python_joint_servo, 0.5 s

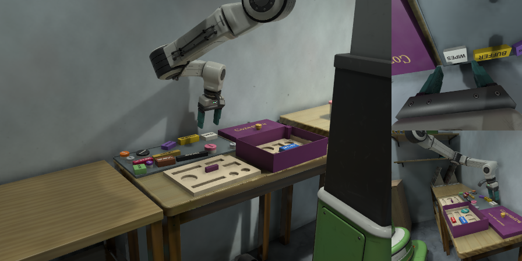R joints -42 62 97 83 -52 -74 -60, 852 -50 74, 22 4 -97, -21 98 0, 69. Torso joints 483. Base. Camera -523 523 535, 89 -33 -31, -36 -93 -2
arm.servo_j([-0.725, 1.087, 1.691, 1.445, -0.904, -1.285, -1.040])
arm.gripper.move(0.069)
torso.move(0.483)
base.move(0.000, 0.000, 0.000)

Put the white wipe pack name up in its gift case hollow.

arm.servo_j([-0.710, 1.026, 1.705, 1.358, -0.860, -1.220, -1.008])
